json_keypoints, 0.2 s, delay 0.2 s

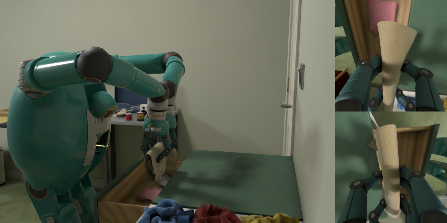R 380 -100 914, -10 7 -99, -99 1 10, 1, tips 0 -15 143, 12 3 145, -12 3 145. L 380 -6 910, -7 -8 -99, 100 0 -7, 7, tips 0 17 144, 12 -3 145, -12 -10 146. Base. Camera 770 -1284 1299, -27 95 -17, 96 27 -1
{"right": {"points": [392.8, -107.5, 1032.8, 391.0, -99.6, 912.6, 369.9, -99.5, 914.8], "thumb": [0.0, -15.4, 143.3], "index": [11.5, 3.1, 144.6], "middle": [-11.5, 2.7, 145.4]}, "left": {"points": [389.0, 3.0, 1029.5, 393.7, -6.1, 909.1, 366.9, -6.1, 911.1], "thumb": [0.0, 17.5, 144.2], "index": [11.5, -3.3, 144.5], "middle": [-11.5, -9.6, 146.4]}, "base": [0.0, 0.0, 0.000]}

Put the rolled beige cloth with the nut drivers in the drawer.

{"right": {"points": [356.4, -101.9, 1010.3, 346.4, -94.5, 890.5, 326.7, -94.4, 893.9], "thumb": [0.0, -9.5, 141.3], "index": [11.5, -0.2, 143.3], "middle": [-11.5, -3.0, 142.9]}, "left": {"points": [352.5, 8.3, 1006.2, 346.1, 0.0, 886.2, 326.3, 0.0, 889.0], "thumb": [0.0, 10.0, 142.0], "index": [11.5, -0.5, 143.5], "middle": [-11.5, 0.0, 142.6]}}
